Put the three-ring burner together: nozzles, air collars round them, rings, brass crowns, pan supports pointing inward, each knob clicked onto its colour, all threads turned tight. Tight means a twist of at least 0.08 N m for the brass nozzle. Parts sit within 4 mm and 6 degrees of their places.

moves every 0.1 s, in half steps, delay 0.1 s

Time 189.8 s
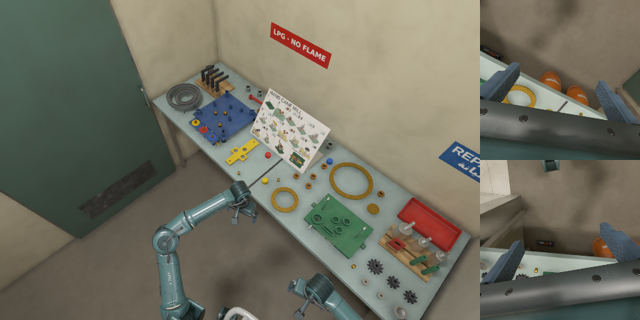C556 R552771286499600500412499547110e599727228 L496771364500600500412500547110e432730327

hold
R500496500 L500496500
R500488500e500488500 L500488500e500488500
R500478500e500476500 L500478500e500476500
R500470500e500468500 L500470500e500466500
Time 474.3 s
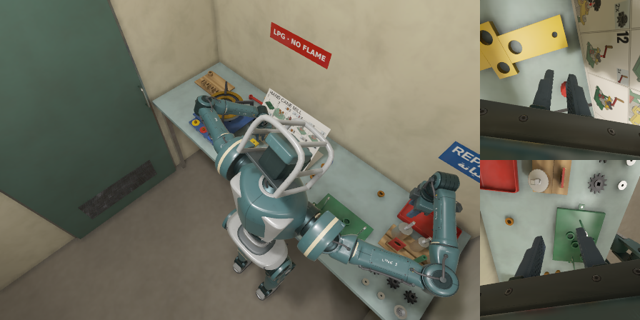C556 R659750359500600500453500412046e635712290 L526810488500600500599500511020e458726480

L549532439500544500500e554506521
L534524458500532500500
L516512479
hold
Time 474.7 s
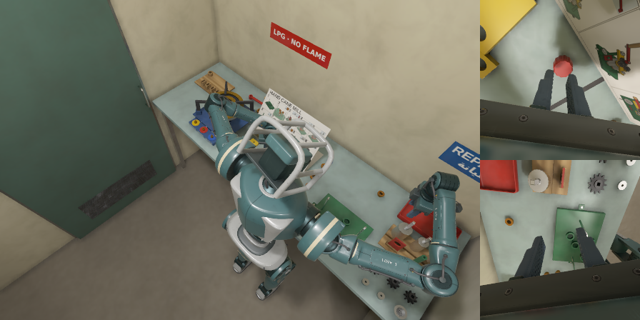C556 R659750359500600500453500412046e635712290 L534816479499600500599501487020e467727483

hold
hold
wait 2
L499500502
L498500503
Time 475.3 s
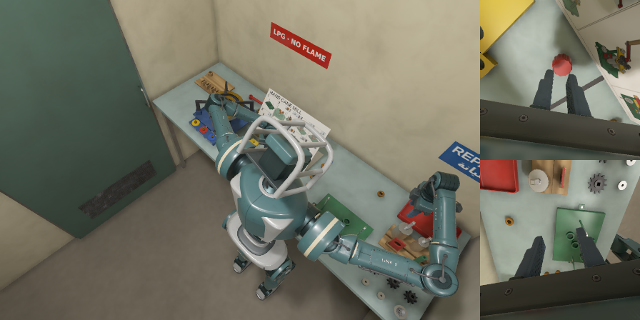C556 R659750359500600500453500412046e635712290 L534816479499600500599501487020e467727483

hold
hold
L500500500500500500533
hold
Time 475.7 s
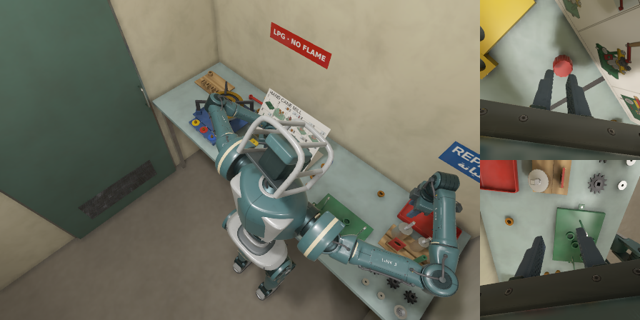C556 R659750359500600500453500412046e635712290 L534816479499600500599501487024e467727483

hold
hold
hold
hold
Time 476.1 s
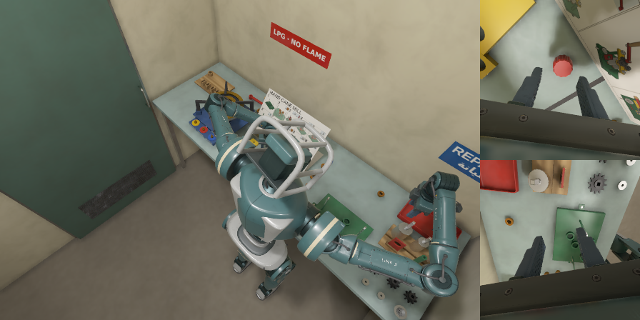C556 R659750359500600500453500412046e635712290 L534816479499600500599501487053e467727483

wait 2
L500502500
L504522501
L509548502500502500500
L508554503
L503544502
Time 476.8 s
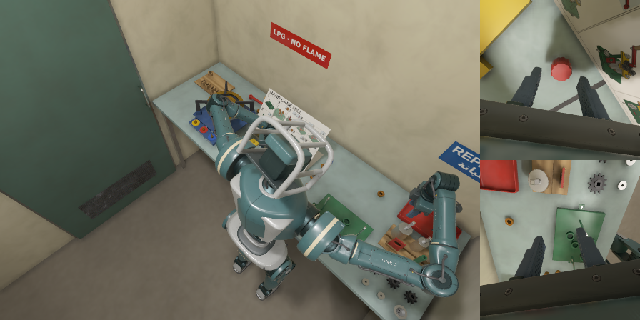C556 R659750359500600500453500412046e635712290 L535823479499600500599501486053e471730484

L500526500
hold
hold
L500498500501500498460
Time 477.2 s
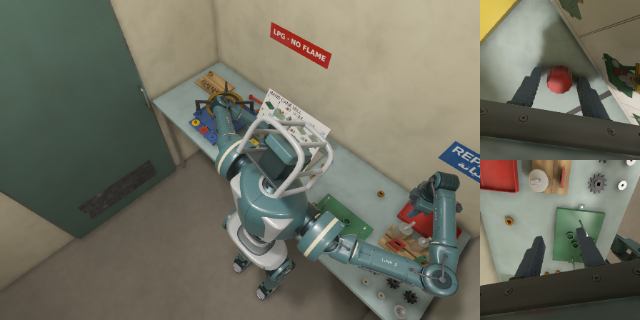C556 R659750359500600500453500412046e635712290 L535827479499600500599501486053e472731484

L500500500501500498460
L500500500500500500460
L500500500499500502460
hold
